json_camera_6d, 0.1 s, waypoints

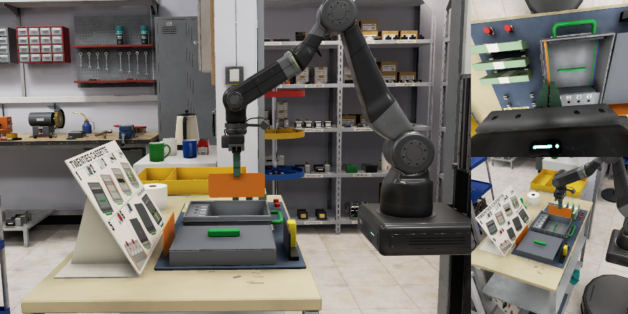R 4 47 1493, 1 99 14, -1 14 -99, 2. Base. Camera 413, -1 -99 -14
{"arm": {"position": [0.004, 0.047, 1.493], "rotation": [1.000, -0.012, -0.012, -0.010, 0.141, -0.990], "gripper": 0.002}, "base": [0.000, 0.000, 0.000]}

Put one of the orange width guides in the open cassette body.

{"arm": {"position": [0.004, 0.050, 1.494], "rotation": [1.000, -0.012, -0.012, -0.010, 0.141, -0.990], "gripper": 0.000}, "base": [0.000, 0.000, 0.001]}
